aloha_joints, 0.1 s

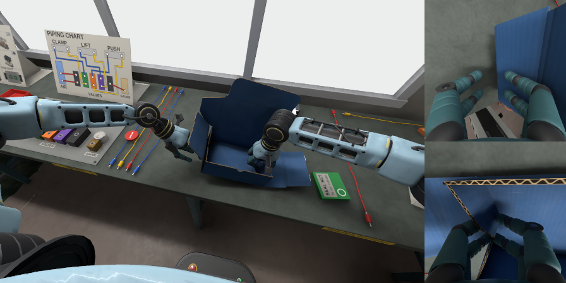R joints 79 31 -98 94 76 -73 -27, 484 -88 35, 9 4 -100, -5 100 4, 0, tips 19 -7 128, 19 7 126, -19 2 123, -19 -11 127. L joints 96 60 -118 109 -66 40 -57, 450 140 81, 8 -58 -81, -1 -82 58, 35, tips 19 22 129, 19 -30 131, -19 -29 131, -19 23 129. Torso joints 669. Base. Head 11 52. Camera 124 19 582, 61 12 -78, 20 -98 0
[1.680, 1.041, -2.068, 1.907, -1.150, 0.694, -1.000, 0.32, 0.019, 0.022, 0.129, 0.019, -0.030, 0.131, -0.019, -0.029, 0.131, -0.019, 0.023, 0.129, 1.383, 0.548, -1.710, 1.647, 1.325, -1.273, -0.471, 0.00, 0.019, -0.007, 0.128, 0.019, 0.007, 0.126, -0.019, 0.002, 0.123, -0.019, -0.011, 0.127, 0.669, 0.000, 0.000, 0.000, 0.196, 0.900]

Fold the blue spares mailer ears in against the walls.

[1.768, 0.908, -2.148, 1.922, -1.338, 0.731, -0.726, 0.43, 0.019, 0.035, 0.132, 0.019, -0.030, 0.131, -0.019, -0.030, 0.131, -0.019, 0.035, 0.132, 1.375, 0.533, -1.717, 1.634, 1.318, -1.266, -0.465, 0.00, 0.019, 0.006, 0.123, 0.019, -0.004, 0.120, -0.019, -0.007, 0.118, -0.019, 0.007, 0.118, 0.668, 0.000, 0.000, 0.000, 0.196, 0.900]
